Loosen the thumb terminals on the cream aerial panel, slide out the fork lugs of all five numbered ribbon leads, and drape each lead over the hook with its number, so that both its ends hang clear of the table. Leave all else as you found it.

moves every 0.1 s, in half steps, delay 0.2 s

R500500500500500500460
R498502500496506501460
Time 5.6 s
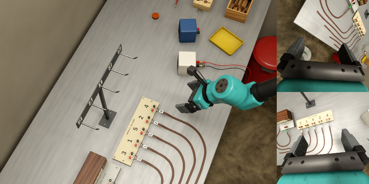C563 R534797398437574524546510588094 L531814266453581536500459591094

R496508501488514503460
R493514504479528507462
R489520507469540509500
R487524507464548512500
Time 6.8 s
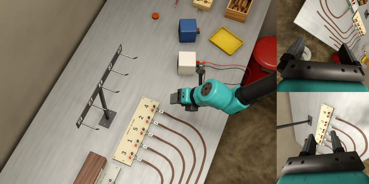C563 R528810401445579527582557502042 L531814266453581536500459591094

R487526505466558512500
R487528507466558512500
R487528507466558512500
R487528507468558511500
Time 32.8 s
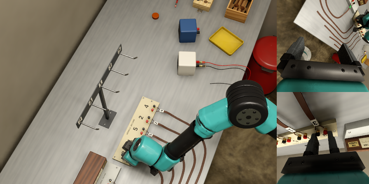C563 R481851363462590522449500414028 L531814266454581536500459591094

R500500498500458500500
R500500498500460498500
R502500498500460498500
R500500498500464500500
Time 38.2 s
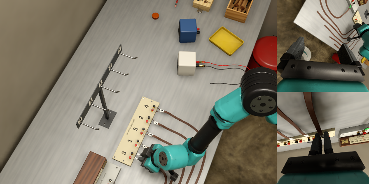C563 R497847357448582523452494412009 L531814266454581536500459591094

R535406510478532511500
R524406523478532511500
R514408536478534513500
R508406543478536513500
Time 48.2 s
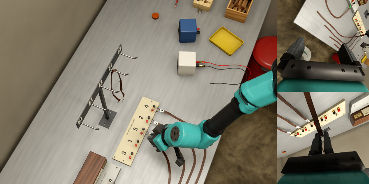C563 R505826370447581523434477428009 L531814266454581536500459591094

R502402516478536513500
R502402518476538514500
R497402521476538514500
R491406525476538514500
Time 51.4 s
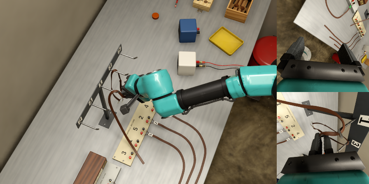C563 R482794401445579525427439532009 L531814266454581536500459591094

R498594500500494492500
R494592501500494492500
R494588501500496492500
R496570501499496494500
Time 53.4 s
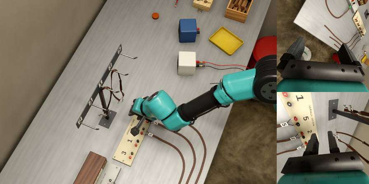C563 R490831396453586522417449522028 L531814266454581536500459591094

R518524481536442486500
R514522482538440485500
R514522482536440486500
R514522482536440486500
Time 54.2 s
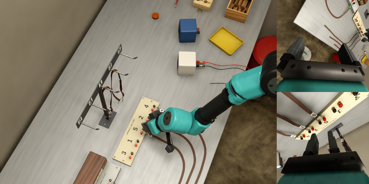C563 R501838387450582526428476435028 L531814266454581536500459591094

R502540491521466491500
R496546499509484496500
R492544502
R493538504500498500500
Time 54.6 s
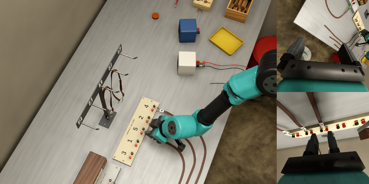C563 R503845384447581525455499410028 L531814266453581536500459591094

R495522503
R498506500
hold
hold
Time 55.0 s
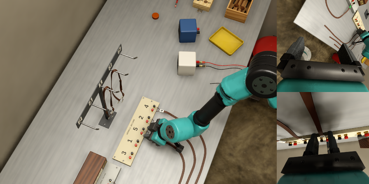C563 R502853385447581525458500409028 L531814266454581536500459591094

R500500500500500500472
hold
R498500500
hold
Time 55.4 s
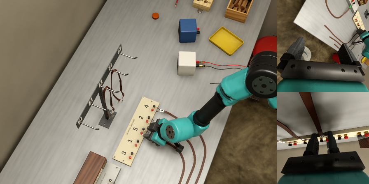C563 R502853385446581525458500409023 L531814266453581536500459591094

hold
hold
hold
hold
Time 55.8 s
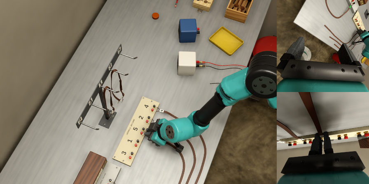C563 R502853385447581524458500409009 L531814266453581536500459591094

hold
R500500500500500498500
R500498500499500496500
R504498499
R508500498500500498500
R509500496
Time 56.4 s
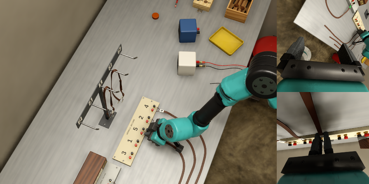C563 R502853385448582524458500409009 L531814266454581536500459591094

R509500496
R509500496
R509500496
R507500496
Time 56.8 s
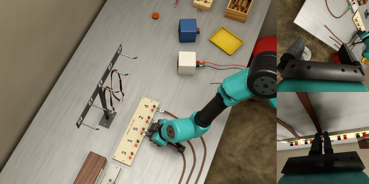C563 R504853384448582524458500409009 L531814266454581536500459591094

hold
hold
R504484499496506501500
R510466498493512504500
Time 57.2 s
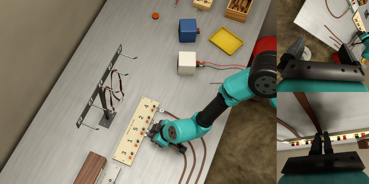C563 R505853383449582524458500409009 L531814266454581536500459591094

R516444496487518507500
R522424497484524510500
R523408501480530511500
R522402505478534511500
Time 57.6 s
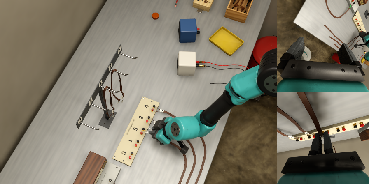C563 R507844383448582523449492414009 L531814266454581536500459591094

R520400518476536514500
R516400527476536514500
R514400534476536514500
R510404537478536513500
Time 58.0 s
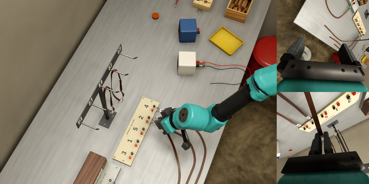C563 R512822385446581523431473433009 L531814266454581536500459591094

R511402539476536514500
R511402539476536514500
R508406543476538514500
R499410551474540512500
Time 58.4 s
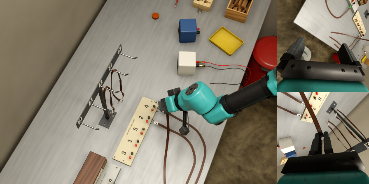C563 R515800393444579523420455460009 L531814266454581536500459591094

R486422563476538512500
R471434572476538514500
R459452581476536514500
R452464585478534513500
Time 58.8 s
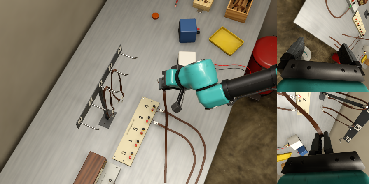C563 R513782406443578524418442494009 L531814266453581536500459591094

R449474583482532512500
R453480574486526509500
R464486557487520507500
R477490536493514506500
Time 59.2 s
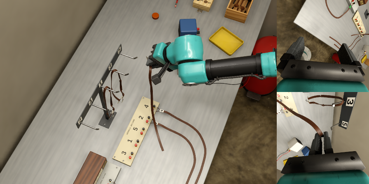C563 R503774423442577526426437523009 L531814266453581536500459591094

R488496519
hold
R500500500500500500500
hold
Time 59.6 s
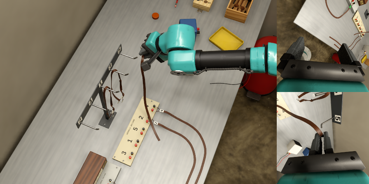C563 R498772430442577527430436532009 L531814266453581536500459591094

R498500500
R485500506
R470502513
R452504525
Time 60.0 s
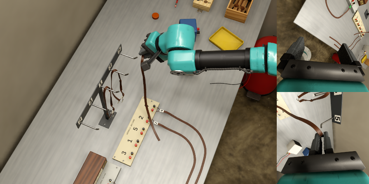C563 R498772430442577527430436532009 L531814266453581536500459591094

R444506533
R459522534
R487538534
R503550522
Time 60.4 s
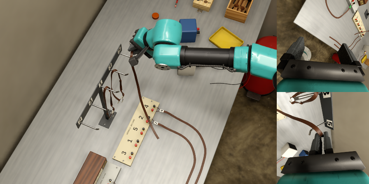C563 R487774436442577527430436532009 L531814266453581536500459591094

R511554504498500500500
R530550489498500498500
R550542478499500494500
R551546474496500493500
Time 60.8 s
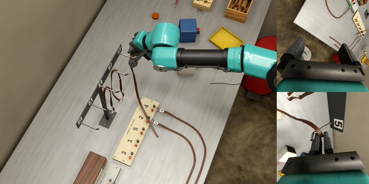C563 R489785439442577526430436533009 L531814266454581536500459591094

R542562478496500493500
R527578486496500493500
R514588491496500493500
R503596495496500493500
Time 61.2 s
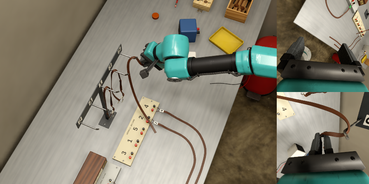C563 R499797435446580525427440534009 L531814266454581536500459591094

R498596498496500493500
R494592501496500493500
R492586502497500495500
R495572503499500494500
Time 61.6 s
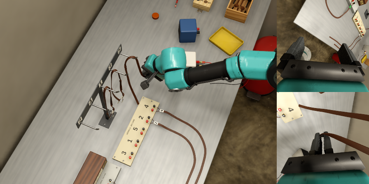C563 R499817434450584523424445535009 L531814266453581536500459591094

R497548503499500496500
R498522500
R500508500
hold
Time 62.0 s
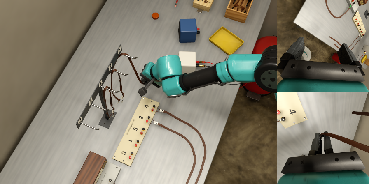C563 R498831434453586521422449536009 L531814266453581536500459591094

hold
hold
R502498498500500500519
R503498497
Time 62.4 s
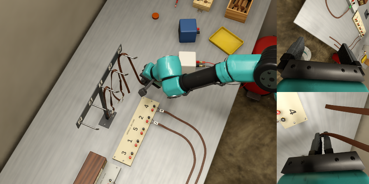C563 R498831434453586521422449536009 L531814266453581536500459591094

R503500497
R506502499
R513500495
R522498489
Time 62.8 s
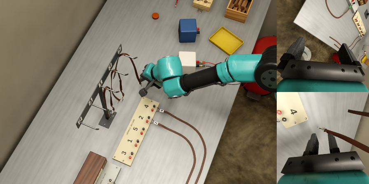C563 R499831434453586521422449536028 L531814266454581536500459591094

R542494478502496500500
R556494467506490499500
R544502457515474494500
R521514450526456488500
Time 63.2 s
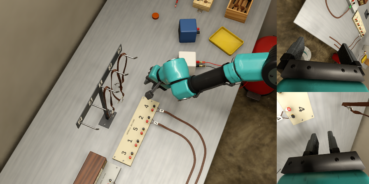C563 R506830430453586522421448534028 L531814266454581536500459591094

R509520449532446487500
R503520448534442486500
R499522451534440486500
R497520451534440486500
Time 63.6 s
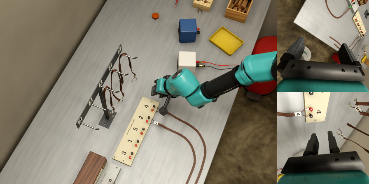C563 R510833420453585523412453495028 L531814266454581536500459591094

R497520451534440486500
R497520451534442486500
R497520451534442486500
R497522451534442486500
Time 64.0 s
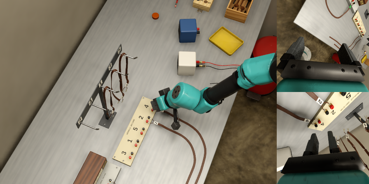C563 R510837409451584524421470446028 L531814266454581536500459591094

R496524456530446489500
R496528464526454490500
R495536479517470492500
R492544492507486496500
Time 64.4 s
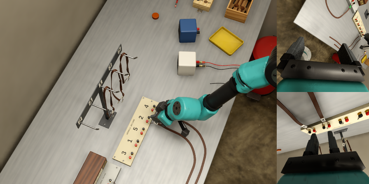C563 R509842399449583524449493414028 L531814266453581536500459591094

R490542502
R492536502
R494520501
hold
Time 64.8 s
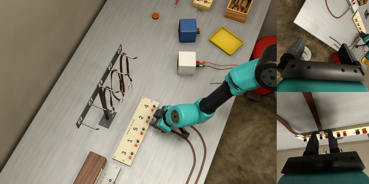C563 R508851397449583524458500409028 L531814266453581536500459591094

R500500502
hold
R500500500500500500472
hold
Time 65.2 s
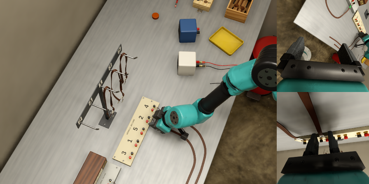C563 R507853397449583523458500409028 L531814266453581536500459591094

hold
hold
R502500502
R502500500500500498500
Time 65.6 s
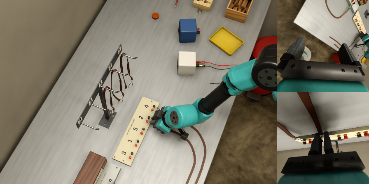C563 R507853397449583523458500409010 L531814266454581536500459591094

R502500500499500496500
R504500499
R507500496500500498500
R509500496
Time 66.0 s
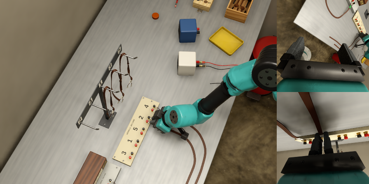C563 R508853397450583523458500409009 L531814266454581536500459591094

R509500496
R509500496
R509500496
R505500497
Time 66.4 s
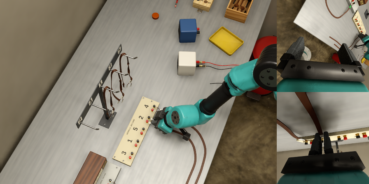C563 R510853396450584523458500409009 L531814266454581536500459591094

hold
R500500500
hold
hold
